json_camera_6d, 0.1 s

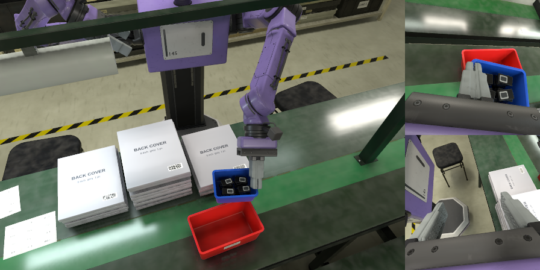R -224 -271 808, 75 33 58, 23 69 -69, 94. L 140 128 732, -2 100 0, -99 -2 -12, 1. Camera 1562, 0 -64 -77
{"right": {"position": [-0.224, -0.271, 0.808], "rotation": [0.622, -0.645, -0.444, 0.227, 0.691, -0.686], "gripper": 0.094}, "left": {"position": [0.140, 0.128, 0.732], "rotation": [0.125, -0.002, -0.992, -0.992, -0.018, -0.125], "gripper": 0.001}}

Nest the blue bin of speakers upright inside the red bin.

{"right": {"position": [-0.224, -0.271, 0.808], "rotation": [0.621, -0.646, -0.444, 0.228, 0.691, -0.686], "gripper": 0.094}, "left": {"position": [0.122, 0.165, 0.708], "rotation": [0.249, -0.030, -0.968, -0.959, 0.133, -0.250], "gripper": 0.000}}
